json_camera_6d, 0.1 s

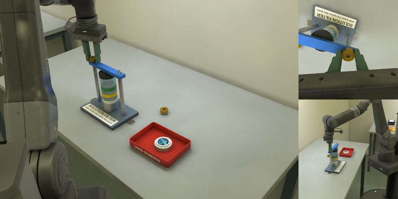R -197 -147 1100, 4 83 55, -92 -18 35, 28. Camera 668, -4 -84 -55
{"arm": {"position": [-0.197, -0.147, 1.100], "rotation": [-0.389, 0.520, -0.760, -0.920, -0.181, 0.347], "gripper": 0.028}}

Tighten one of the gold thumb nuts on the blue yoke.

{"arm": {"position": [-0.197, -0.147, 1.100], "rotation": [-0.779, 0.372, -0.505, -0.626, -0.405, 0.667], "gripper": 0.000}}
